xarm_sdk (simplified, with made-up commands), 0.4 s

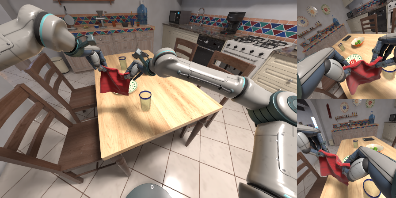R 554 89 290, 0 74 -67, 99 8 10, 0, tips 17 43 119, 21 58 122, 4 58 122, -12 53 120, -28 55 107. L 565 183 326, 15 -20 -97, -99 -2 -15, 0, tips 15 -44 120, 22 -57 122, 4 -57 122, -13 -52 119, -28 -55 107. Camera 132 -3 539, 73 -3 -69, -4 -100 0
right.set_servo_cartesian([554.3, 88.5, 289.9, 171.8, -47.1, 100.9])
right.set_gripper_position(0)
right.move_thumb(16.6, 43.4, 119.3)
right.move_index(21.3, 57.6, 121.7)
right.move_middle(4.4, 58.3, 121.9)
right.move_ring(-12.5, 53.5, 119.7)
right.move_little(-27.5, 55.5, 107.3)
left.set_servo_cartesian([564.5, 182.9, 325.9, -171.4, -11.7, -90.9])
left.set_gripper_position(0)
left.move_thumb(15.5, -43.7, 119.5)
left.move_index(21.7, -57.2, 121.7)
left.move_middle(3.6, -57.0, 121.7)
left.move_ring(-12.5, -52.5, 119.5)
left.move_little(-27.9, -54.8, 107.2)

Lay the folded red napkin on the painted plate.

right.set_servo_cartesian([532.6, 110.2, 255.9, 172.2, -54.2, 102.0])
right.set_gripper_position(3)
right.move_thumb(17.2, 56.2, 113.8)
right.move_index(20.4, 45.7, 117.8)
right.move_middle(4.6, 53.8, 119.9)
right.move_ring(-12.5, 54.0, 119.6)
right.move_little(-27.1, 56.0, 107.7)
left.set_servo_cartesian([544.0, 188.9, 318.6, -171.7, 1.6, -92.1])
left.move_thumb(16.7, -52.9, 115.5)
left.move_index(20.9, -49.2, 119.9)
left.move_middle(3.8, -54.7, 120.8)
left.move_little(-27.8, -54.7, 107.3)
